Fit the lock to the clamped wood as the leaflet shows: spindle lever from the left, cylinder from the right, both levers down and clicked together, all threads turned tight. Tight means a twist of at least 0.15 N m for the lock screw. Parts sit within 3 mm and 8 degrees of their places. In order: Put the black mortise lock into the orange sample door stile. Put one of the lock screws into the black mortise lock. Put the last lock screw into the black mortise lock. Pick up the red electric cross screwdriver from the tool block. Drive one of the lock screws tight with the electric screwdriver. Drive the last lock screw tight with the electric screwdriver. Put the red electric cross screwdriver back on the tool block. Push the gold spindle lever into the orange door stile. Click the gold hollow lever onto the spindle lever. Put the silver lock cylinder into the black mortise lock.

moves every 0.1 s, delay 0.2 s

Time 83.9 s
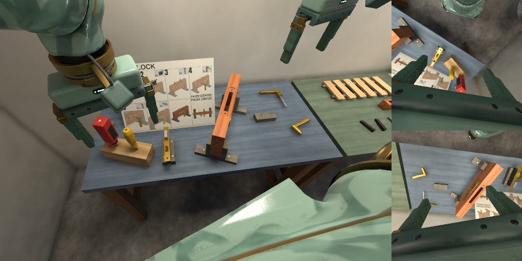C553 R566559353501600499411500454110e616524306 L466568301500600499411500454110e405503264

hold
B500498500
B501493498
R501500500 L501500500 B502486496
L502500501 B503479495
B503472494
B504466492
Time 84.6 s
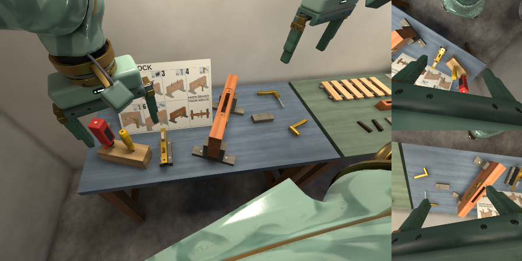C553 R566559353501600499411500454110e616524306 L466568302500600499411500455110e405503263

B505461490
B505456489
B506453489
B506450488
B506448488
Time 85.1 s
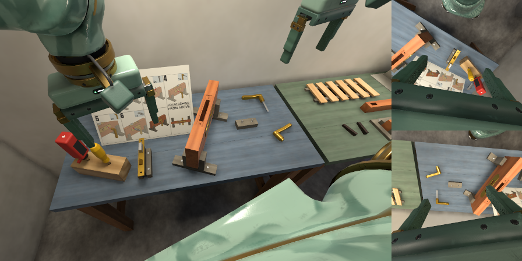C553 R566559353501600499411500454110e617524306 L466568302500600499411500455110e406503264

B506448488
B506448487
B506450488
B506453489
B505456489
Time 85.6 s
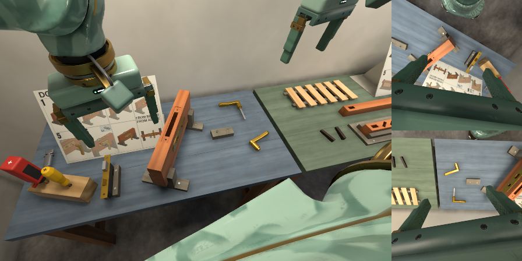C553 R566559353501600499411500454110e614524305 L466568302500600499411500455110e403503262

B505460490
B504466492
B503472494
B503478495
B502485496
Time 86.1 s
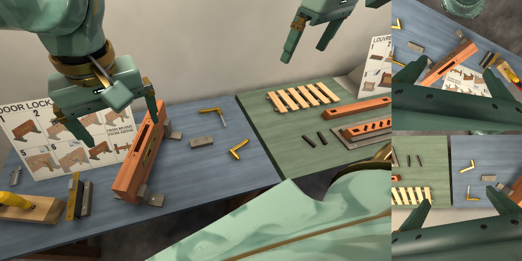C553 R566560353500600499411500454110e614524305 L466568301500600499411499455110e404503262

B501492498
hold
hold
hold
hold
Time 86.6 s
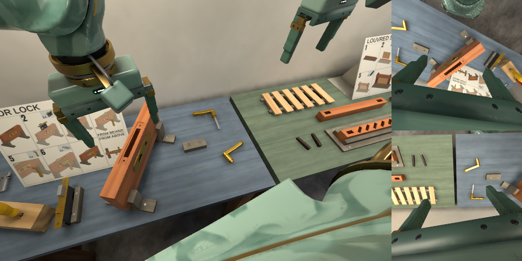C553 R566559353500600499411500454110e616524306 L466568301500600499411499455110e405503264

hold
hold
hold
L493505499500497500493
L485513499500492500475
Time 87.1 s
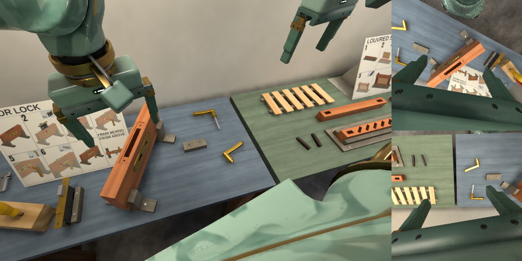C553 R566559353501600499411500454110e616524306 L466568301500600499411499455110e405503264

L473524499500486500500
L462532498500481500484
L456537498500478500500
L454539498501476500492
L453540498501476500500
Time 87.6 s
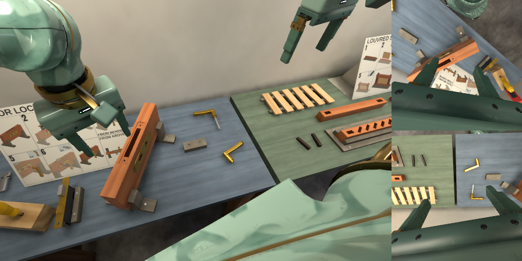C553 R566559353500600499411500454110e616524306 L455578301500600499421499438069e398508260

L453540497500476500500
L453540497500476500500
L453540497500476501500
L453540498500477501500
L454540498501477500500
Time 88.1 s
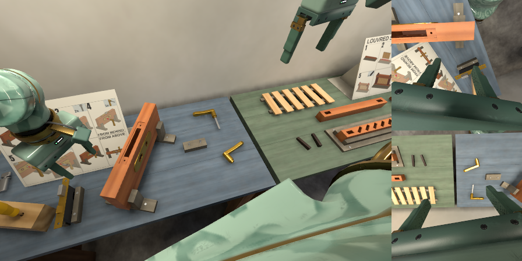C553 R566559353500600499411500454110e616524306 L427602300501600499461499408061e384520250

L454539498501476500500
L454539498501476501500
L455538498500477501500
L458535498500479500500
L468527498501484500500
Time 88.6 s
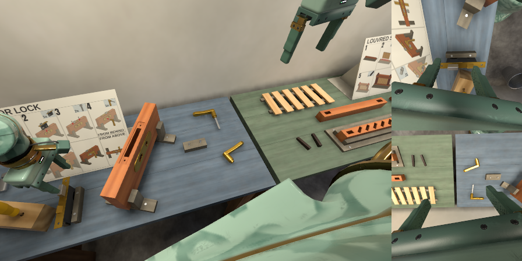C553 R566559353501600499411500454110e616524306 L402624299500600499505499400061e377533242

L480516499501490501500
L491506501
L498501501
hold
L501500500
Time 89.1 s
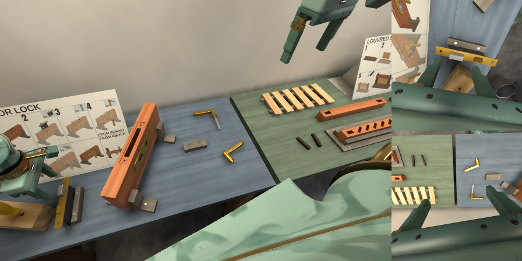C553 R566559353501600499411500454110e616524306 L390635298500600499526499403061e375540240

hold
hold
L501499500
hold
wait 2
L501506500500499500493
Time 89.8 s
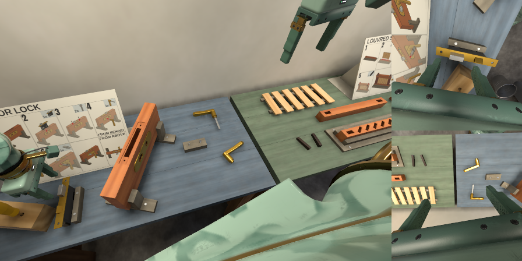C553 R566559353501600499411500454110e616524306 L390635298500600500525500403061e375540240

L501514500500499500489
L500522500
L500525499
L500522499
L500515500501500500500
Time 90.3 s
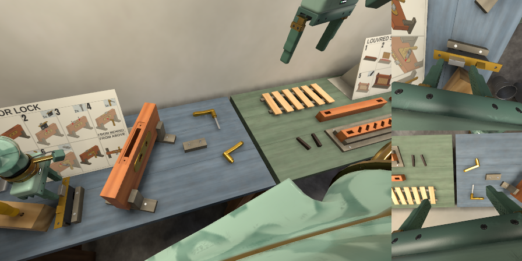C553 R566559353501600499411500454110e616524306 L390642299500600499526499404050e376544241

L500507500
hold
hold
L500499499500500500460
L500499500500500500460
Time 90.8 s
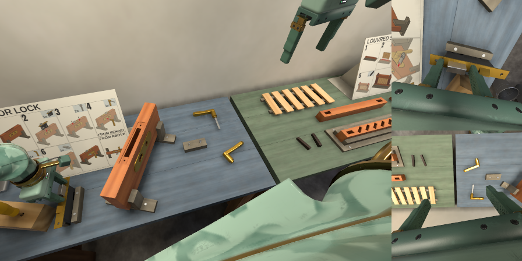C553 R566559353501600499411500454110e616524306 L390647298500600500526500403050e378548242

L500500500500500500465
hold
hold
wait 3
R494507500500501500491 L500491500
R487516500500503500465 L501482500
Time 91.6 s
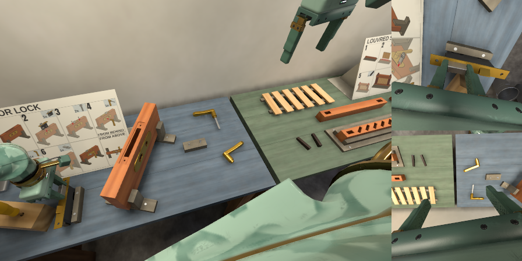C553 R566559353501600499411500454110e616524306 L390647298500600500526500403034e378548242

R477529500500506500500e494505510 L501472500500501500500
R468540499501508500476e490507515 L503465501500505500500
R463547499501509501500 L509463506501518500500
R461549500501510501485 L516463510501531500500
R460550499500510501500e477501524 L521465512501538500500
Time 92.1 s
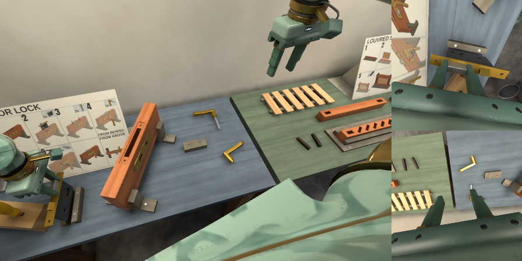C553 R555574353502600499407501464051e613525310 L391635299500600501520501402034e376542240

R459550499500510502496e472504526 L522467512502541500500
R459549499501509502500e469505526 L523470512502541500500
R460549498501509501500e464509527 L523471511501541501500
R460549498501510501500e461513526 L522472511501542502500e504494507
R460550498500510502500e459516523 L522474511501542502500e506491510
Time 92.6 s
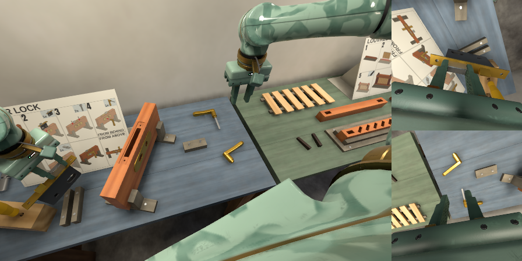C553 R534600353502600499402501481032e599525324 L403618305501600504449504414034e376535241

R459550498500510502500 L522476511501541502500e508490513
R459550498501510501500 L523477510501541503500e508495513
R460549498501510501500 L522479510501541503500e509497514
R460549498501510502500 L522480509500541503500
R462548498501510502500 L523482509500541503500
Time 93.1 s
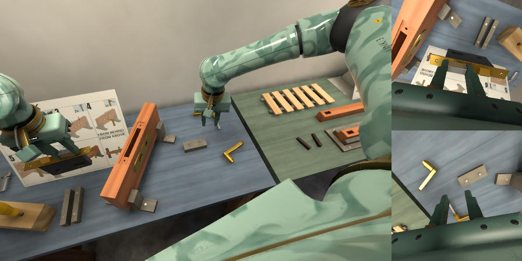C553 R513628353502600499400502500032e574535336 L415605311501600505403502476034e379531247

R465545498501510501500 L524485509500541503500
R473533499501507501500 L523487509500541503500
R482521499500504501500 L523489508499541503500
R492509499 L524491508499541503500
R498502499501501501500 L525493508500541503500
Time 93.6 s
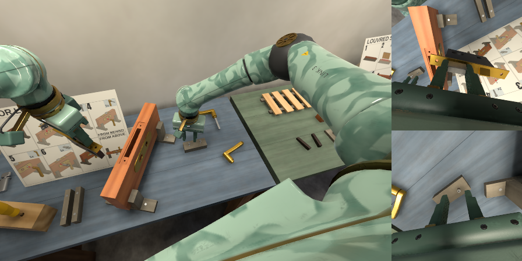C553 R495650353501600499401501516032e551551338 L427597316501600504414498551034e385531254

L525495507499542502500
L525497507499542502500
L525500507499541501500
L525503505499538501500
L520503503499530501500
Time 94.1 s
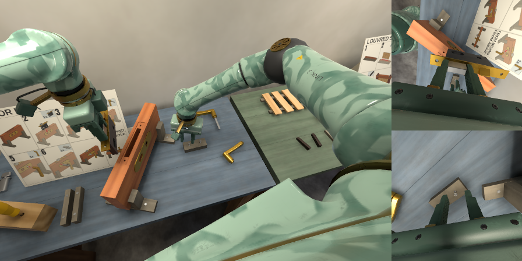C553 R494651352500600500401500517032e549553337 L440595321500600502477498597034e393534263

L513503502499520500500
L506501501500510500500
hold
hold
hold
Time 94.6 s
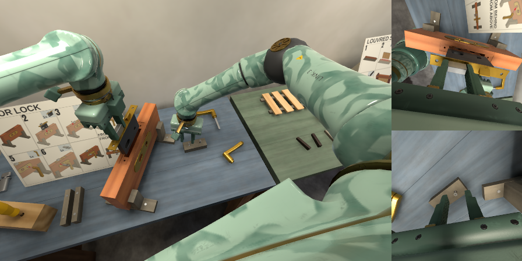C553 R494651352500600500401500517032e549553337 L448597323500600500517500598034e400539269

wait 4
L500502501
L500505502
L501509501
L501511500
L500512499
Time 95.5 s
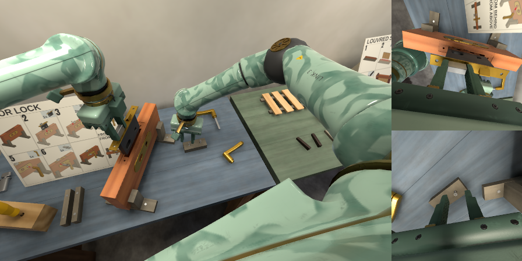C553 R494651353500600500401500517032e549553337 L448599323500600500517500599034e400540269

L500509499
L500508499
hold
hold
L501504498
L501501498
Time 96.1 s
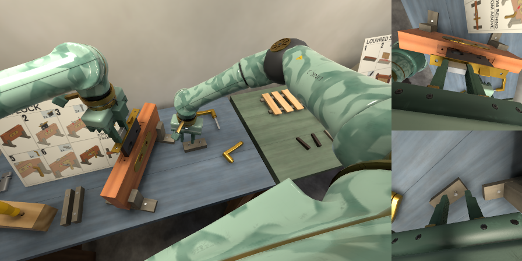C553 R494651353500600500401500517032e549553338 L448602324500600500517500599034e400543270

L501500499
L500500500
hold
L499500500
L499500499
